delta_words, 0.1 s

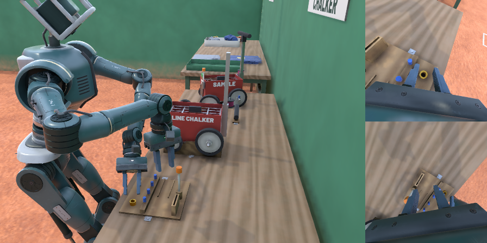R -56 517 874, 6 100 -6, -83 2 -56, 38. L -180 655 926, 6 70 -71, -100 0 -8, 35. Base. Camera 1459, 0 38 92, 100 0 0

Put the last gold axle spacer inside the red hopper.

L down 1 tipaway 0 B500500500
